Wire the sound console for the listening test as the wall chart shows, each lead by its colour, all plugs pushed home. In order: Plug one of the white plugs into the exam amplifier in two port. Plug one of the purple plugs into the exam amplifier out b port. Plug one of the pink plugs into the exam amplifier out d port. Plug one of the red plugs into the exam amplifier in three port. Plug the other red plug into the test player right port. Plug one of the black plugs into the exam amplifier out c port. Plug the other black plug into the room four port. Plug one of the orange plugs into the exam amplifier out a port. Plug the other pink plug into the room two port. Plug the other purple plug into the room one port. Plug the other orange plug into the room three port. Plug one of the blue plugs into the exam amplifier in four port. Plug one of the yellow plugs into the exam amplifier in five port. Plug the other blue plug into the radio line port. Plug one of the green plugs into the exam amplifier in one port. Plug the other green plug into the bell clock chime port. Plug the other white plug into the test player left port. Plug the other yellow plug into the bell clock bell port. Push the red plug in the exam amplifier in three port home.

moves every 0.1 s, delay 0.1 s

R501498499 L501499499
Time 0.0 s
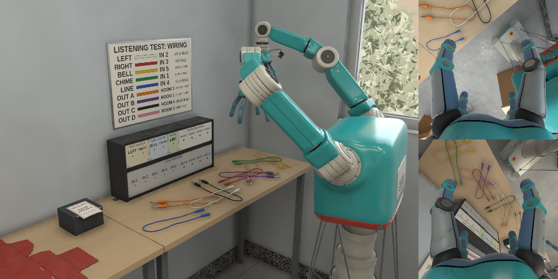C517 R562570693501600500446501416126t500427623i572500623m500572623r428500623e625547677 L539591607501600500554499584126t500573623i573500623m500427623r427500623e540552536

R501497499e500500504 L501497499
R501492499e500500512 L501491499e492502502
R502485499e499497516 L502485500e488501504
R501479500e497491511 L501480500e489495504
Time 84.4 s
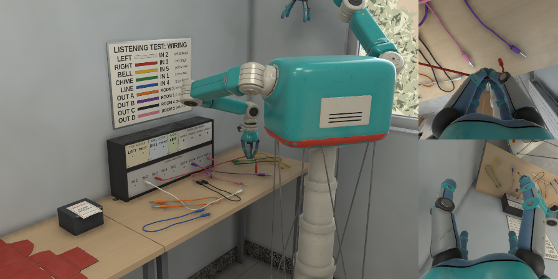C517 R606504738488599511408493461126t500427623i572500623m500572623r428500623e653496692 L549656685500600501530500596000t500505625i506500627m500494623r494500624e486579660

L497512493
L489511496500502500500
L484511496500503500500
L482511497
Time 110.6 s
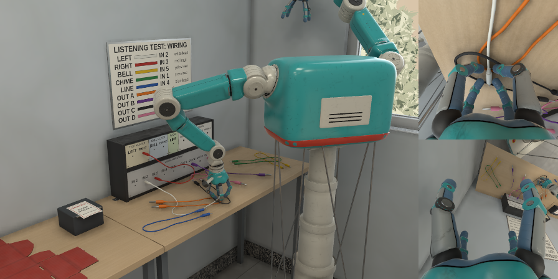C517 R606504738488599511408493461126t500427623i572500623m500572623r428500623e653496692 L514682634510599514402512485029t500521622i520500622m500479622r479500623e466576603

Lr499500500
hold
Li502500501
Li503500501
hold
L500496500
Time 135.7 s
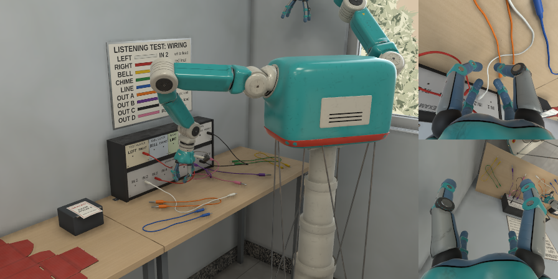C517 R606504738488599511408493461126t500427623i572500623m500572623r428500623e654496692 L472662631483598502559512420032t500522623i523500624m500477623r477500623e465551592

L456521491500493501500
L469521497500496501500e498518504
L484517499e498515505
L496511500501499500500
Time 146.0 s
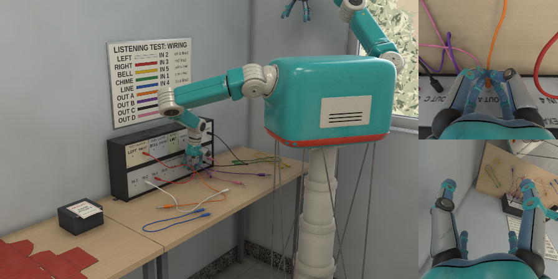C517 R606504738488599511408493461126t500427623i572500623m500572623r428500623e653496692 L483670683489599510505510401007t500506620i507500621m500486623r486500623e467579621

L490497510
L489498510502500501500
L488498511503500503500
L489498511503500504500
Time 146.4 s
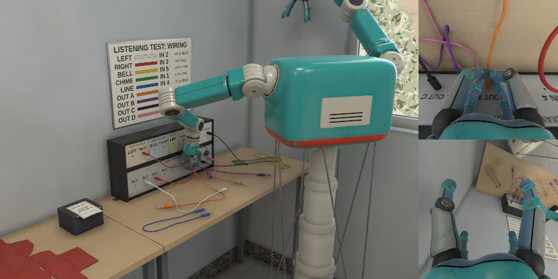C517 R607504738488599512408493461126t500427623i572500623m500572623r428500623e653496692 L481669685489599509505510401007t500506620i507500621m500486623r486500623e468579622

L493498507
hold
hold
hold
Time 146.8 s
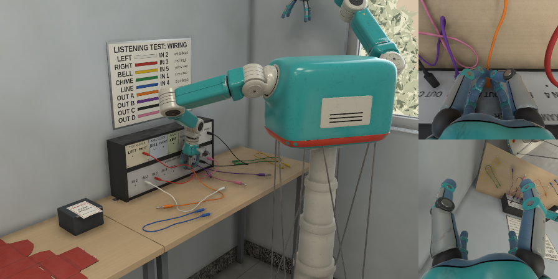C517 R607504738488599512408493461126t500427623i572500623m500572623r428500623e653496692 L479670686487599511505511401007t500506620i507500621m500486623r486500623e468580623

L497498503501500501500t500481485i470500474m500535471r535500471
L500498500t500492494i484500488m500522485r523500485
Lt500506501i503500499m500504497r504500497
L501498500500500500500t500511503i510500502m500497500r497500500
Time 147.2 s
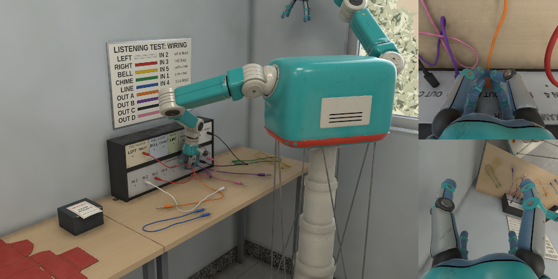C517 R606504738488599511408493461126t500427623i572500623m500572623r428500623e653496692 L479670686487599511505511401007t500506620i507500621m500486623r486500623e468580622

L501499499t500513504i511500503m500496500r496500500
Lt500511503i511500503
L500499499t500507501m500495500r495500500
L502496498t500505500i506500500m500494500r492500500
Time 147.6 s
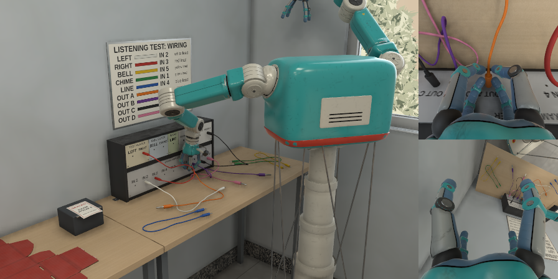C517 R606504738488599511408493461126t500427623i572500623m500572623r428500623e653496692 L480669686487599511505511401022t500518623i517500623m500483623r483500623e468579622

L505491495500501501500
L512484491500508501500t500501500m500497500r497500500
L520481488500518500500
L527485487501529500500r501500500
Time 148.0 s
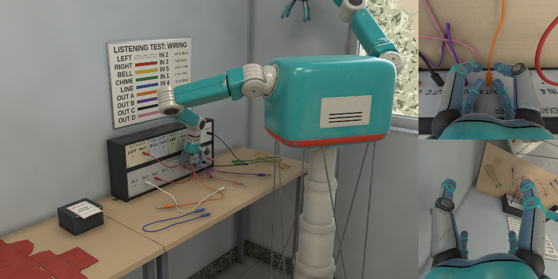C517 R606504739488599511408493461126t500427623i572500623m500572623r428500623e653496692 L482666684487598511500511401032t500523623i522500623m500478623r476500623e467577621

L530491488501538500500r501500500
L531496490500543500500r501500500
L530498491500544500500
L530498492501543500500
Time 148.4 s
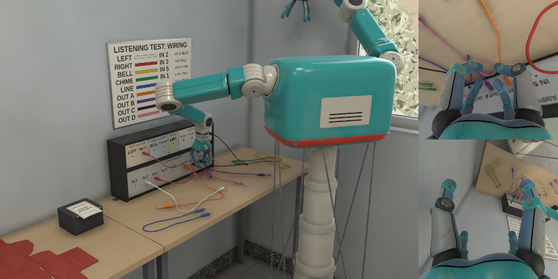C517 R606504738488599511408493461126t500427623i572500623m500572623r428500623e653496692 L495662680495598517449512415032t500522623i523500623m500477623r477500623e466573618

L529498492501543500500e500495507
L528499493501543500500
L527499494500543500500
L527499494500543500500
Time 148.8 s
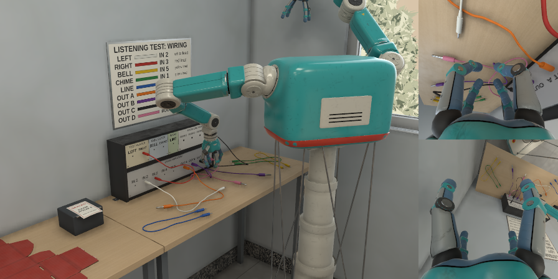C517 R606504738488599511408493461126t500427623i572500623m500572623r428500623e653496692 L508662677506598517408512463032t500522623i523500623m500477623r477500623e466571621

L526498495501544500500
L526498495501544500500
L526499495500543500500
L526499496500543500500
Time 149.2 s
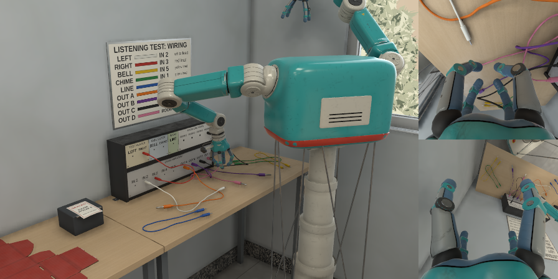C517 R606504738488599511408493461126t500427623i572500623m500572623r428500623e653496692 L519662674516598510405513527032t500522623i523500623m500477623r477500623e467572627

L525500497500543500500
L520503501500544500500
L514507506500543500500
L506516511500537500500
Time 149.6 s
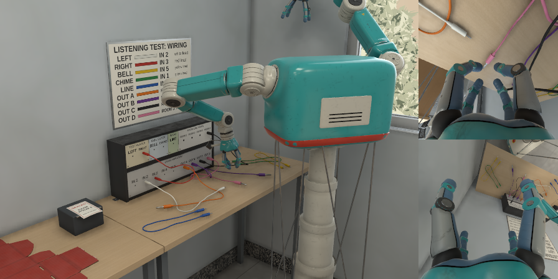C517 R606504739488599511408493461126t500427623i572500623m500572623r428500623e653496692 L529662673519598499434513574032t500522623i523500623m500477623r477500623e471574637

L501523513500529500500
L499520508500517500500
L500513502
L500506499
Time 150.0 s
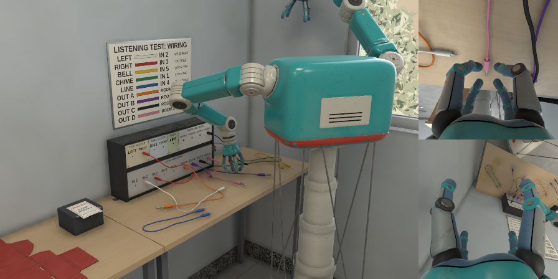C517 R606505739488599511408493461126t500427623i572500623m500572623r428500623e653496692 L531671678517598489480514597032t500522623i523500623m500477623r477500623e476578646

hold
hold
hold
L501502499500501500500
L501507498501502500500
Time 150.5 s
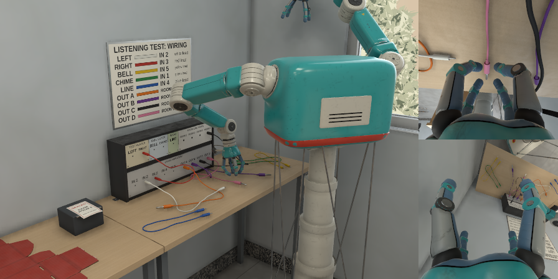C517 R606504739488599511408493461126t500427623i572500623m500572623r428500623e653496692 L531673678517598489480514597032t500522623i523500623m500477623r477500623e477579646

L501514497501502501500
L500518497500502501500
L500516498
L500512499
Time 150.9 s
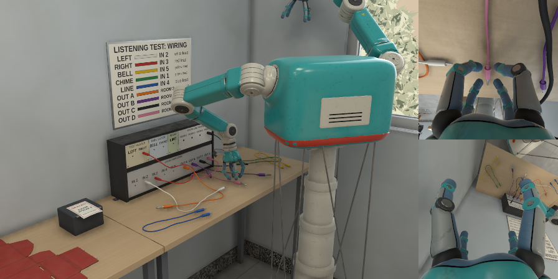C517 R606504739488599511408493461126t500427623i572500623m500572623r428500623e653496692 L531679677516598489483514598032t500522623i523500623m500477623r477500623e478583647

L500507499
L500503499
hold
L500501499t500501500
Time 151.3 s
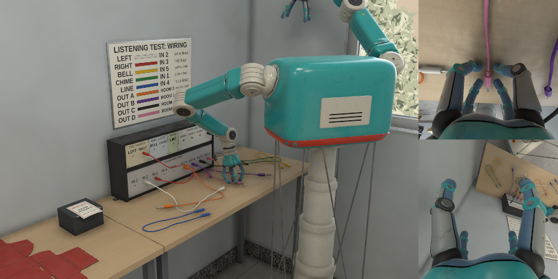C517 R606504738488599511408493461126t500427623i572500623m500572623r428500623e653496692 L531683677516598489483513598031t500522623i522500623m500477623r477500623e480585647

hold
Lt500502500
Lt500497501i497500501m500504500r504500500
Li496500501r505500500
Lt500496500m500505500r505500500
Lt500495500i495500500m500505500r505500500
L501501498t500495500i495500500m500505500r505500500
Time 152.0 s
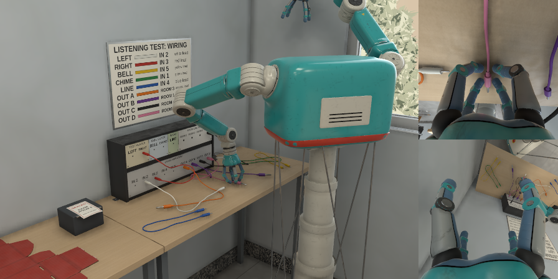C517 R606504739488599511408493461126t500427623i572500623m500572623r428500623e653496692 L531683677515598489483513598025t500519623i519500623m500481623r481500623e480585647

Lt500496500i495500500m500505500r505500500
Lt500496500i495500500m500501500r501500500
Lt500496500i495500500m500499499
Lt500496500i495500500
